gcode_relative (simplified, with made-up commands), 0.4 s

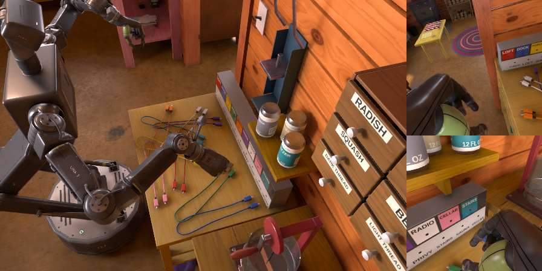R 597 -382 152, 49 33 -81, 55 -83 0, 12, tips 15 28 124, 16 65 125, 6 44 74, -10 40 66, -22 39 60. L 396 211 278, 8 -36 -93, -97 -23 0, 12, tips 15 -27 125, 15 -65 125, 6 -44 74, -10 -40 66, -21 -39 59. Base. Camera 325 -985 1125, 19 59 -78, 96 -29 1

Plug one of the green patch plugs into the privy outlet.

T1 G91 G1 X-0.1 Y0.2 Z-30.0 A0.0 B0.0 C0.0 S11.3
T2 G91 G1 X0.2 Y-0.1 Z-30.2 A0.0 B0.0 C0.0 S12.0
